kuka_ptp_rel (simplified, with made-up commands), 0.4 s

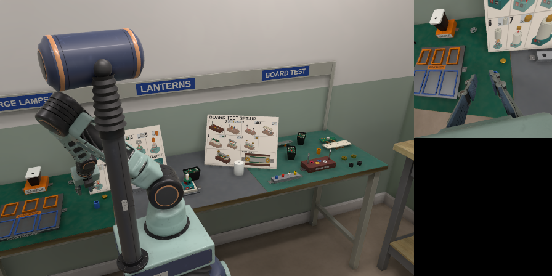R joints -85 40 -57 131 -57 -16 -86, 482 232 133, 58 10 -81, 17 -99 0, 35. Torso joints 377. Base. Camera -796 200 907, 83 -35 -42, -40 -92 -2

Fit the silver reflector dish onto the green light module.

PTP_REL {A1 18.31, A2 -3.29, A3 21.39, A4 -12.75, A5 -14.49, A6 13.75, A7 10.30}
GRIP(63.4)
